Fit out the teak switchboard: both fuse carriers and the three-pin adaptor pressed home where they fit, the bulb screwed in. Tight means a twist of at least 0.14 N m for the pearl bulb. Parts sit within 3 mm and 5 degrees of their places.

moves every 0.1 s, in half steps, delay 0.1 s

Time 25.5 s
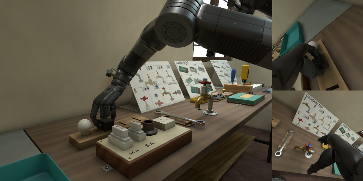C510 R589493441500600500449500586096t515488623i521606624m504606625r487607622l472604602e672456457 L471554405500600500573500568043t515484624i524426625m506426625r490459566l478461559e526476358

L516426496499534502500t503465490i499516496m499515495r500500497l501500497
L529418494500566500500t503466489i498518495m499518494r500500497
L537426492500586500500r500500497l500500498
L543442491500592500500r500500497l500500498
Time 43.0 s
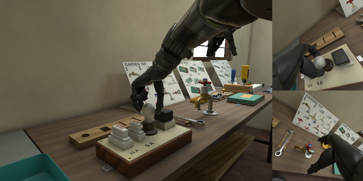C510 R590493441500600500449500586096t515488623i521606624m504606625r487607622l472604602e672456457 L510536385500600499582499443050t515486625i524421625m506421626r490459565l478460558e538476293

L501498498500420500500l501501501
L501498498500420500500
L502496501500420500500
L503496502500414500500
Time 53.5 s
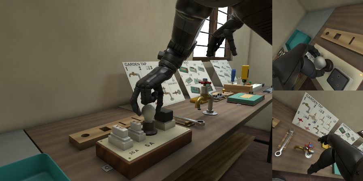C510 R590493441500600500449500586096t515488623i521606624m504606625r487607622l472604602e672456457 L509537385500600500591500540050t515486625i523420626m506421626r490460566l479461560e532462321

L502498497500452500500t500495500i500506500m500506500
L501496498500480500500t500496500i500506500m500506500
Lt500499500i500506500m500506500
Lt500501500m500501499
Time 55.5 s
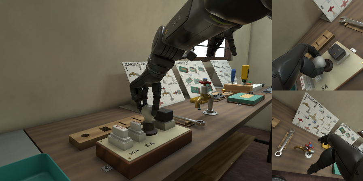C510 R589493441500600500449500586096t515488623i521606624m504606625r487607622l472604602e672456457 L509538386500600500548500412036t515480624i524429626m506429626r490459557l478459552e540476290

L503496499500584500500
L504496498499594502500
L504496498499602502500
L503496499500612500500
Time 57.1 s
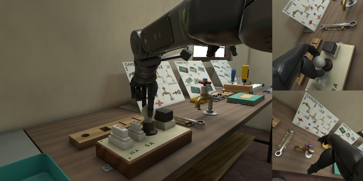C510 R590493441500600500449500586096t515488623i521606624m504606625r487607622l472604602e672456457 L510538385500600499514499401052t515487625i524421626m506420626r491460562l479460555e538482290

L504498500502428501500r500500502
L504498500500428500500l500500502e505458522
L503498502500428500500r500500502e488494520
L499496502502420501500l500500501
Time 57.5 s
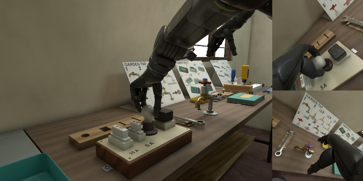C510 R590493441500600500449500586096t515488623i521606624m504606625r487607622l472604602e672456457 L510538385500600499562499422050t515486625i524420626m506420625r491460564l479461558e542468293

L500498500502406501500l500500501
L500496500500396500500r499500501e467472581
L502498501500392500500e473458603
L502496501499390502500
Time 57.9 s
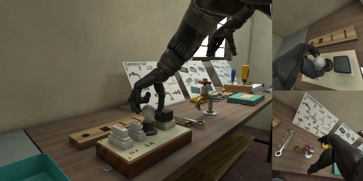C510 R589493441500600500449500586096t515488623i521606624m504606625r487607622l472604602e672456457 L509538385501600500597499476050t515486625i524420626m506420625r490460565l479462559e536467303

L503498499500390500500
L503496499500396500500t500495500i500505500m500504500
L503498499500416500500m500505500
L503498499500442500500t500495500i500505500
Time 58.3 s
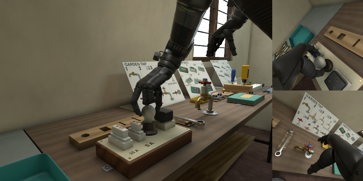C510 R589493441500600500449500586096t515488623i521606624m504606625r487607622l472604602e672456457 L509538385500600500586500551049t515485625i524421626m506421625r490460566l479461559e534457327

L504498498500472500500t500496500i500506500m500505500
Lt500500499i500506500m500504500
Lt500501500i500503500m500504500
Lt500497499m500501500
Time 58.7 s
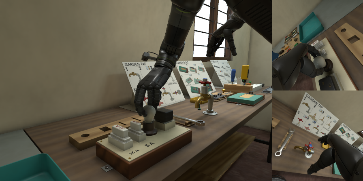C510 R589493441500600500449500586096t515488623i521606624m504606625r487607622l472604602e672456457 L509538385500600500569500572039t515481625i524428626m506427625r490460566l479461559e534456334

L502496501500510500500t501487498i499505499m500503499r500500498l500499499
L502496501500536500500t502479496i499509498m500506498r500500497l501500497
L503496499500564500500t502477495i498512497m500509497l501499497
L501496498502592501500m500510497r500500497
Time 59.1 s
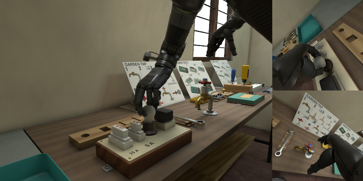C510 R589493441500600500449500586096t515488623i521606624m504606625r487607622l472604602e672456457 L509538385501600499576500564037t515480624i524428626m506428625r490460564l479461558e534456331

L501496498502606501500t501478495i498512497r500500497l501499498
L503496499500604500500l500500498e497570379
L503496499500600500500r500500497l500500498e511564394
L504496500500598500500e524544407
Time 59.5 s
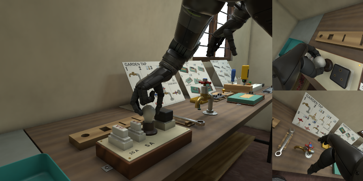C510 R589493441500600500449500586096t515488623i521606624m504606625r487607622l472604602e672456457 L509538385501600500600499500036t516480624i524429625m506429625r490460561l479460555e534466309

L504496500502598501500r500499497l500499498
L504496500502592501500
L503496499502584501500
L503496499500576500500t500478495r500499498l500499498
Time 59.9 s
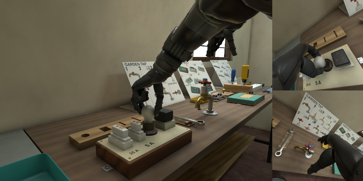C510 R589493441500600500449500586096t515488623i521606624m504606625r487607622l472604602e672456457 L509538386500600499576499435036t515479624i524429626m506429625r490459558l478460553e539473293

L503496499500574500500e498540480
L503496499500576500500e484568483
L503496499500580500500r500498499
L503496499500586500500
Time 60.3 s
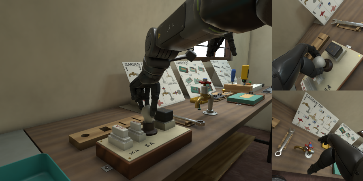C510 R590493441500600500449500586096t515488623i521606624m504606625r487607622l472604602e672456457 L510538386500600499531499405036t514479624i524429625m506428625r490458556l478459551e539481289

L503496499500596500500
L503496499500604500500
L503496499502610501500
L503496499502602501500t501487497i499507498m500506498
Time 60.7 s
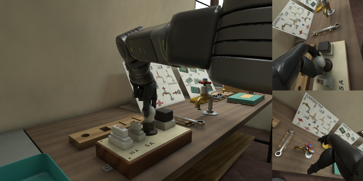C510 R589493441500600500449500586096t515488623i521606624m504606625r487607622l472604602e672456457 L510538385500600499464500407036t514479624i524429625m506428625r490457556l478459551e531497295

L503496499500576500500t500498500i500501500m500501500
Lt500501500i500499500m500499500
L503496499499482502500t499501500i500498500m500498500
L502498497499440502500t499501500i500498500m500497500
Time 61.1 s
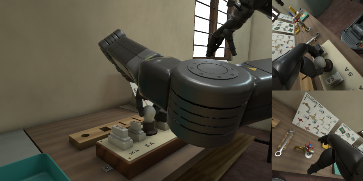C510 R589493441500600500449500586096t515488623i521606624m504606625r487607622l472604602e672456457 L510538386501600501422501438039t515482625i524428626m506428625r490457556l478459551e524512310

L502498497497410501500t499501500i500497500m500497500
L503498499499396502500t501505500i500494500m500494500r500502502l500501502e551392416
L502498501502394501500t501504500r500501504l500501503
L500496500502400501500t501502500r500502507l501502506e551402454
